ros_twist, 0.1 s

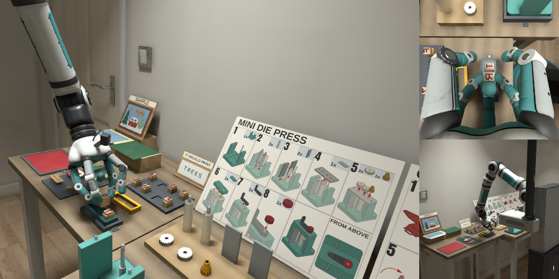R 539 -114 70, 1 -56 -83, -59 67 -46, 42, tips 0 -49 146, 47 -15 147, 11 14 149, 12 -17 93, -17 -6 149. Base. Camera 249 -661 425, 74 60 -30, 65 -75 11

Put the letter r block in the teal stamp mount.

twist: {linear: {x: 0.002, y: 0.000, z: -0.007}, angular: {x: 0.00, y: 0.00, z: 0.00}}
gripper: {position: 0.027}
thumb: {thumb_x: 0.000, thumb_y: 0.000, thumb_z: 0.000}
index: {index_x: 0.000, index_y: 0.000, index_z: 0.000}
middle: {middle_x: 0.000, middle_y: 0.000, middle_z: 0.000}
ring: {ring_x: 0.000, ring_y: 0.000, ring_z: 0.000}
little: {little_x: 0.000, little_y: 0.000, little_z: 0.000}
cmd_vel: {linear: {x: 0.000, y: 0.000}, angular: {z: 0.00}}
